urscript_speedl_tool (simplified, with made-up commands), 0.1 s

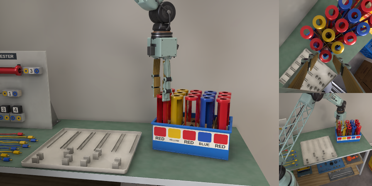R 93 253 1122, 0 100 0, 42 0 -91, 69. Base. Camera 1311, 0 22 98, 100 1 0

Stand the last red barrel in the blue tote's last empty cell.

speedl(in_tool([0.001, 0.000, -0.121, 0.00, 0.00, 0.00]), a=5)
rq_move(155)
set_base([0.000, 0.000, 0.00])
